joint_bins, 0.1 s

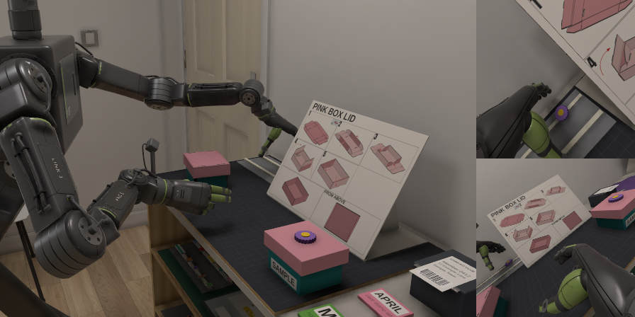R joints 26 43 -75 126 -31 -59 152, 418 -34 887, 46 78 -42, 86 -51 0, 82, tips 15 -2 125, 23 96 125, 6 95 125, -10 41 66, -21 39 60. L joints 63 28 -56 64 41 -64 34, 675 228 889, -1 -1 -100, -100 -7 1, 96, tips 15 28 114, 21 -120 114, 4 -121 116, -12 -122 112, -28 -118 92. Torso joints 433. Base. Camera 326 -1167 1362, 14 94 -32, 99 -15 0

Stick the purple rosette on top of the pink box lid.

128 128 128 128 128 128 128 219 128 128 128 128 128 128 128 128 128 128 128 128 128 128 128 128 128 128 127 128 129 127 255 128 128 128 128 128 128 128 128 128 128 128 128 128 128 128 128 128 128 128
